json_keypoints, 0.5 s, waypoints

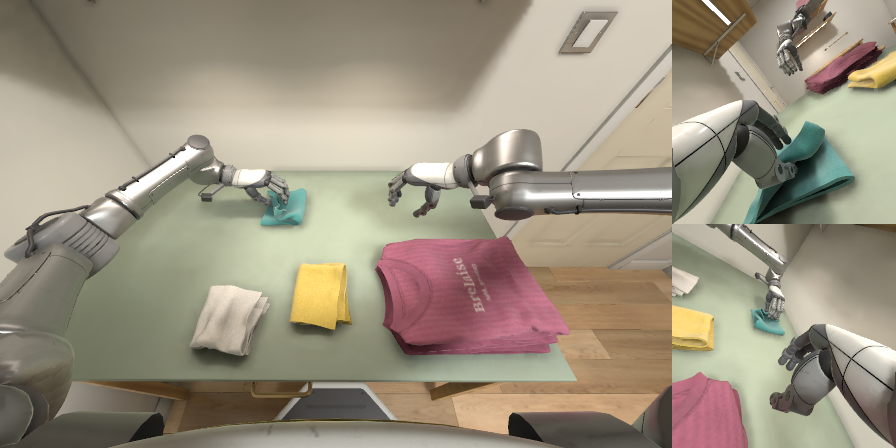R 547 -174 918, 10 14 -98, 56 81 17, 45, tips 14 20 134, 24 82 135, 6 82 135, -11 83 132. L 682 186 805, 1 -51 -86, -2 86 -51, 31, tips 15 -27 134, 25 -75 136, 7 -75 135, -11 -75 133. Base. Head 0 49. Camera 134 0 1328, 66 0 -76, 0 -100 0
{"right": {"points": [534.9, -190.7, 1035.9, 528.8, -200.0, 912.0, 565.6, -147.4, 923.4], "thumb": [13.6, 20.3, 133.8], "index": [24.5, 81.7, 135.3], "middle": [6.4, 81.7, 135.4], "ring": [-11.1, 82.6, 131.6]}, "left": {"points": [680.5, 246.9, 908.6, 681.4, 207.6, 792.3, 682.2, 163.5, 818.6], "thumb": [14.7, -27.2, 133.9], "index": [24.6, -74.8, 136.0], "middle": [6.8, -74.8, 135.3], "ring": [-11.3, -74.6, 132.7]}, "base": [0.0, 0.0, 0.000], "head": [0.000, 0.851]}

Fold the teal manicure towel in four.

{"right": {"points": [534.6, -189.3, 1035.5, 528.8, -200.0, 911.8, 566.0, -147.6, 922.7], "thumb": [13.5, 20.1, 133.8], "index": [24.6, 81.6, 135.1], "middle": [6.4, 81.6, 135.1], "ring": [-11.1, 82.8, 131.7]}, "left": {"points": [676.9, 235.7, 919.8, 677.2, 223.8, 796.1, 678.3, 163.3, 818.8], "thumb": [13.1, -20.5, 134.1], "index": [24.8, -81.7, 135.4], "middle": [6.7, -80.8, 135.3], "ring": [-11.3, -80.2, 131.5]}, "base": [0.0, 0.1, 0.000], "head": [-0.003, 0.851]}
